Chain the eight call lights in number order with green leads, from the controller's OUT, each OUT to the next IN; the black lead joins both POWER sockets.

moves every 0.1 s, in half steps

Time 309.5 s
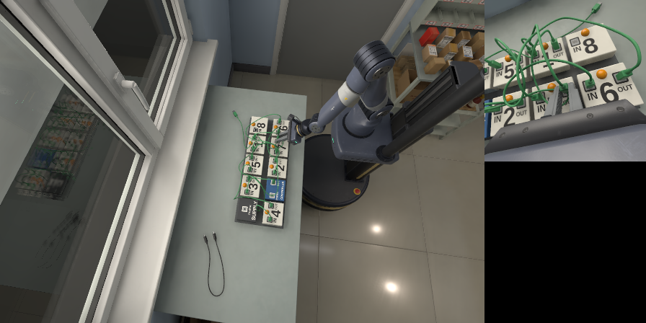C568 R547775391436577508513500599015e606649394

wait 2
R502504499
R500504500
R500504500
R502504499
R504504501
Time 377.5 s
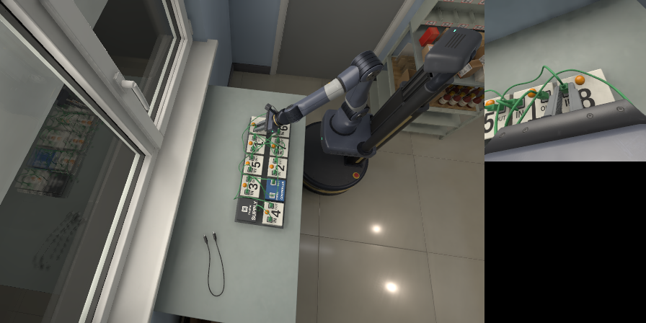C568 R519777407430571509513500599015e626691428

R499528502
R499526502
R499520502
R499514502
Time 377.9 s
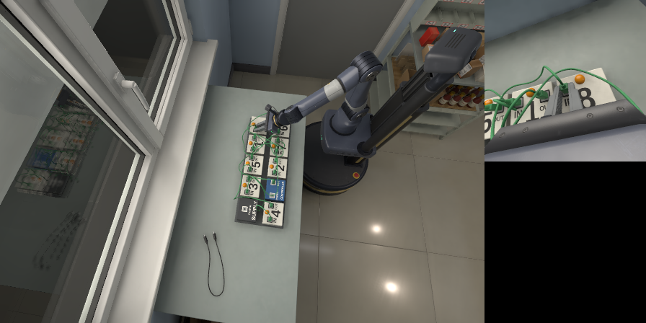C568 R519778407430571509513500599015e626691428

R499508502
R499500502
R499494502
R499490502
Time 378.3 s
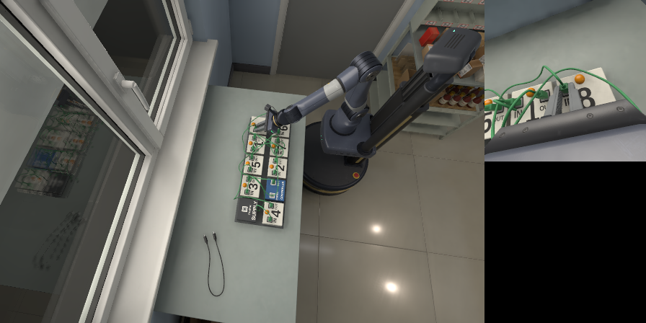C568 R519778407432573509513499599015e626691428

R499488502
hold
hold
R498498501
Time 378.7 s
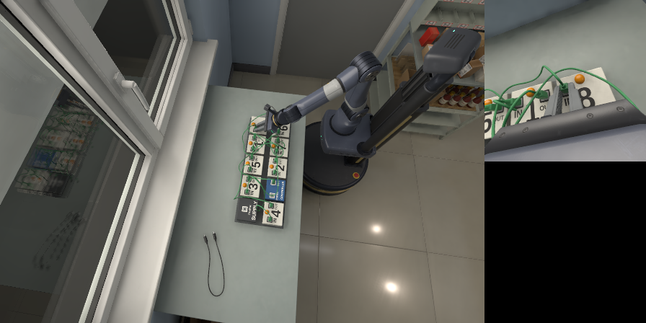C568 R519778407433573509513499599015e626691428

R498506501
R498512501
R499516502
hold
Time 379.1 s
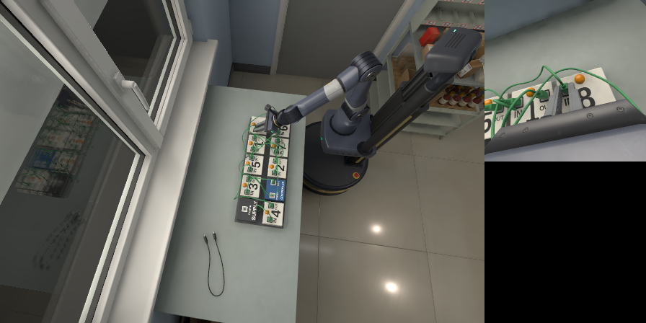C568 R519778407431572509513500599015e626691428

hold
R499510502
R499506502499500496517
R499502502
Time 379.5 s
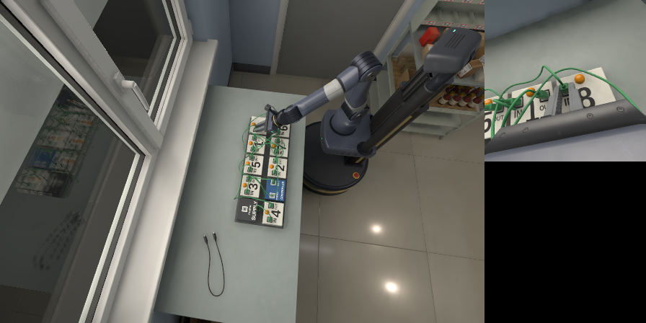C568 R519778407432573509513500599020e626691428

R499498502
hold
R502496501
R508490500
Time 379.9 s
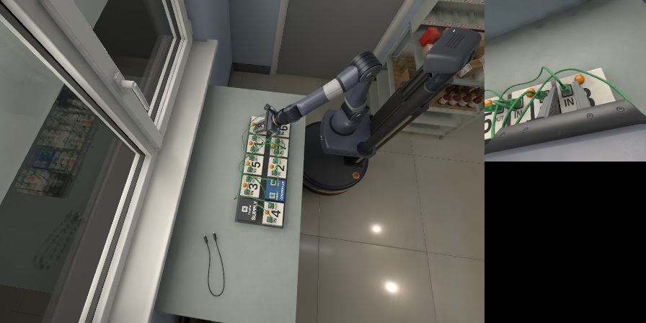C568 R519778407432573509513500599032e626691428

R518478499
R532458496
R544438495
R550412493
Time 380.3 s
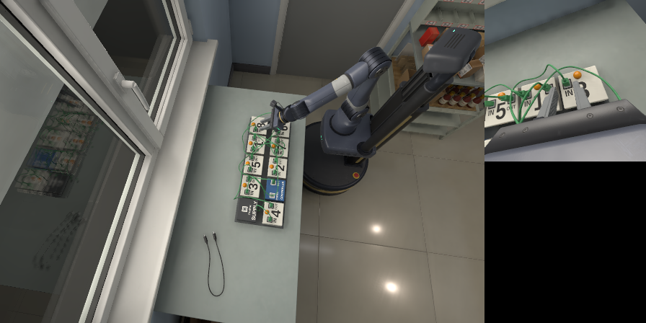C568 R527767406432573509513500599032e634689431

R552398493
R543404496
R533418498
R519440501
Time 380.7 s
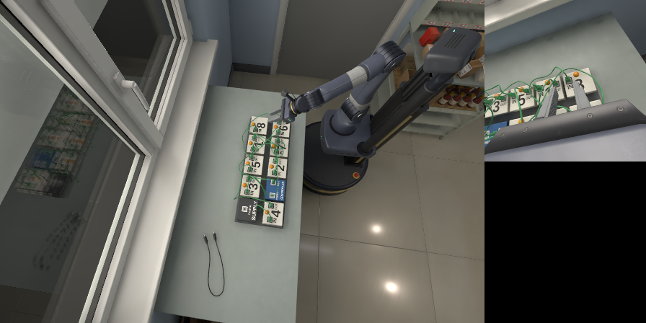C568 R535748405432573509513500599032e648686436

R510466499
R504486499
hold
hold
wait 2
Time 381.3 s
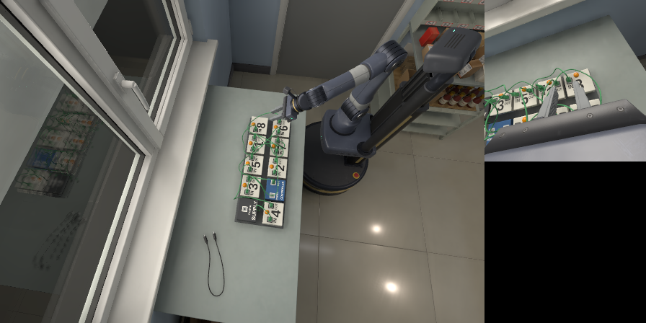C568 R536745404432573509513500599032e649686437

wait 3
B500502500
B500506500
R500500500 B500513500
B500520500
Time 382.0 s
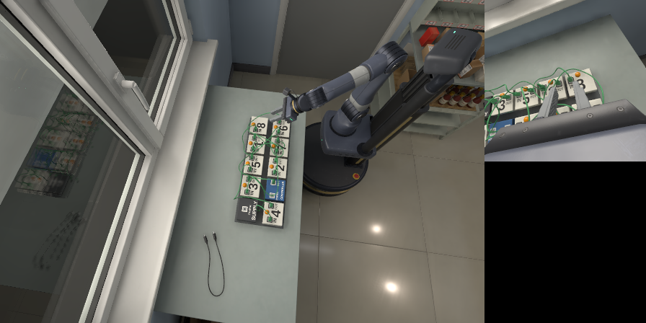C568 R536745402432573509513500599032e649686434

B500527500
B500532500
B500538499
B501544499
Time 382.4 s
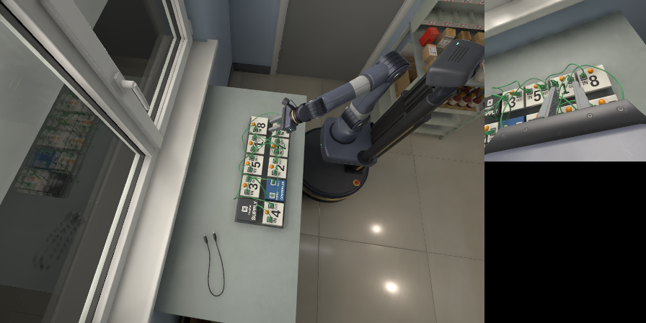C568 R534745388432573509513500599032e647686421

B501549500
B500554500
B500559499
B500563499
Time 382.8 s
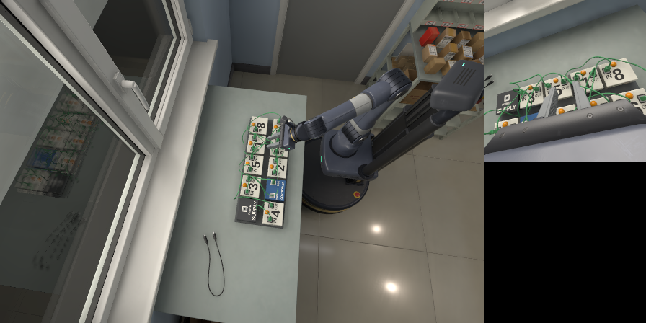C568 R531745366432573509513500599032e644686398

B500566500
B500568500
B501570499
B501572499
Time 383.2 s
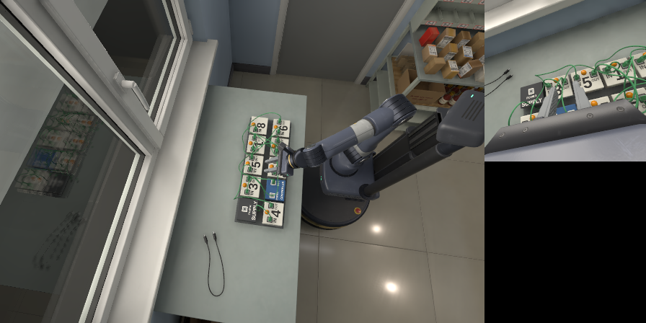C568 R526745336432573509513500599032e640686369

B501573499
B500572499
B500571499
B500570500
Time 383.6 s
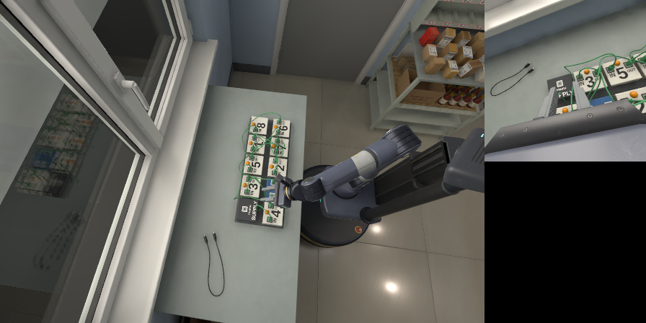C568 R522745305432573509514500599032e636686338

B501570500
B501566500
B500563499
B500560499
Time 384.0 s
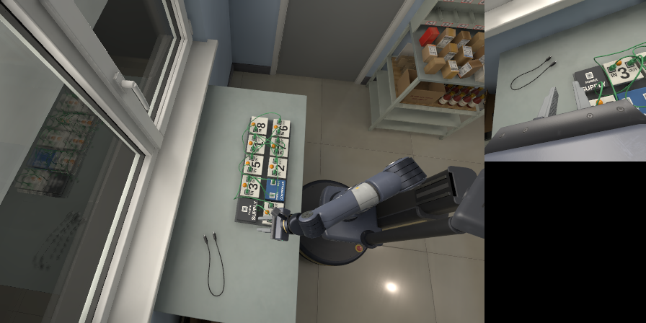C568 R518745276432573510514500599032e631686308

B500556499
B500552500
B500546500
B501541500
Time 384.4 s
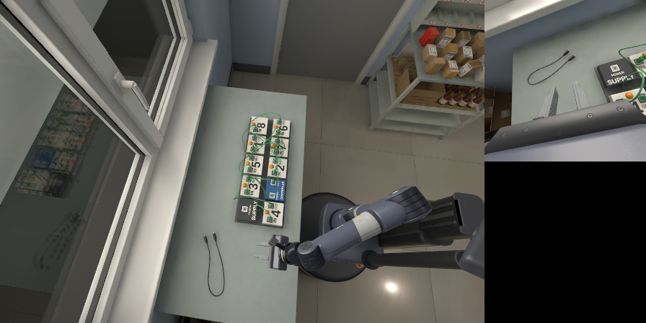C568 R514745254432573510514500599032e628686286

B501536499
B500529499
B500523500
B500516500
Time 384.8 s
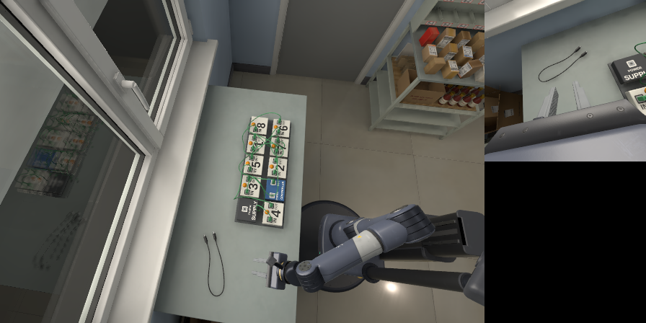C568 R512745241432573510514500599032e626686272

B500510500
hold
hold
hold
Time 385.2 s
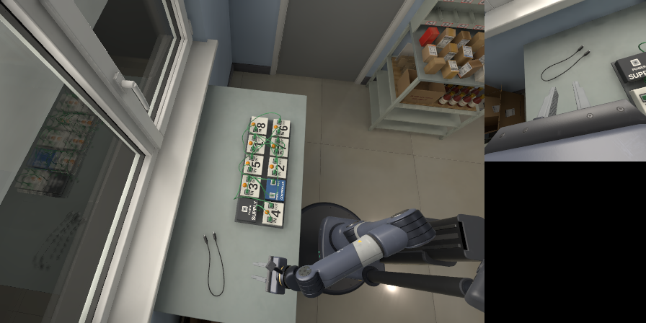C568 R512745238432573510514500599032e626686270

hold
R492500507
R481504514503496497500
R473508521510490491500
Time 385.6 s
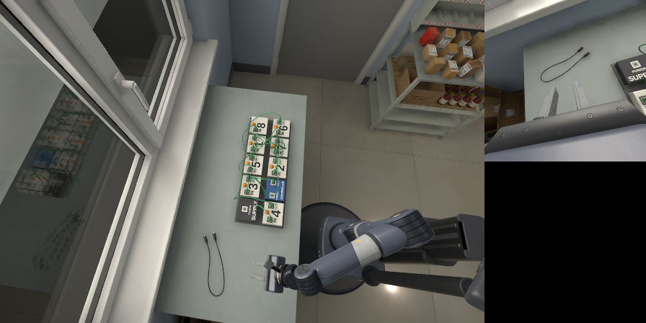C568 R510745240433573510513499599032e624686269

R470512524515484487500
R467518522523476480500
R469520522530468474500
R471522521533464471500
